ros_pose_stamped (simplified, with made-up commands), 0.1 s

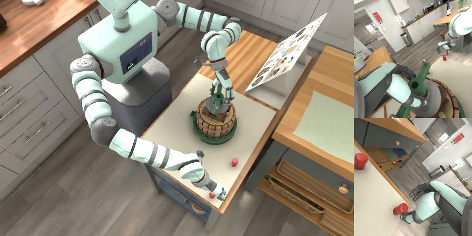R 710 -220 79, 0 0 -100, 99 14 0, 40, tips 13 13 105, 20 66 105, 5 66 105. L 524 44 242, -2 -31 -95, -100 6 0, 52, tips 13 -7 105, 20 -71 105, 6 -71 105. Base. Camera 793 -448 1016, -37 35 -86, 75 65 -6
right_pose: {position: {x: 0.7096, y: -0.2201, z: 0.0787}, orientation: {x: 0.654, y: 0.756, z: 0.003, w: 0.001}}
right_gripper: {position: 0.0403}
right_thumb: {thumb_x: 0.0131, thumb_y: 0.0128, thumb_z: 0.1046}
right_index: {index_x: 0.0204, index_y: 0.0658, index_z: 0.1052}
right_middle: {middle_x: 0.0049, middle_y: 0.0656, middle_z: 0.1049}
left_pose: {position: {x: 0.5244, y: 0.0441, z: 0.2422}, orientation: {x: 0.676, y: -0.720, z: 0.107, w: 0.117}}
left_gripper: {position: 0.0521}
left_thumb: {thumb_x: 0.0128, thumb_y: -0.0065, thumb_z: 0.1048}
left_index: {index_x: 0.0203, index_y: -0.0714, index_z: 0.1055}
left_middle: {middle_x: 0.0056, middle_y: -0.0712, middle_z: 0.1053}
base: {forward: 0.0000, left: 0.0000, turn_left: 0.000}

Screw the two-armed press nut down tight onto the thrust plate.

right_pose: {position: {x: 0.7097, y: -0.2202, z: 0.0787}, orientation: {x: 0.654, y: 0.756, z: 0.003, w: 0.000}}
right_gripper: {position: 0.0400}
right_thumb: {thumb_x: 0.0130, thumb_y: 0.0132, thumb_z: 0.1046}
right_index: {index_x: 0.0205, index_y: 0.0656, index_z: 0.1052}
right_middle: {middle_x: 0.0049, middle_y: 0.0657, middle_z: 0.1049}
left_pose: {position: {x: 0.5243, y: 0.0441, z: 0.2466}, orientation: {x: 0.676, y: -0.720, z: 0.107, w: 0.117}}
left_gripper: {position: 0.0525}
left_thumb: {thumb_x: 0.0128, thumb_y: -0.0064, thumb_z: 0.1048}
left_index: {index_x: 0.0203, index_y: -0.0716, index_z: 0.1055}
left_middle: {middle_x: 0.0049, middle_y: -0.0718, middle_z: 0.1053}
base: {forward: 0.0001, left: 0.0001, turn_left: 0.000}
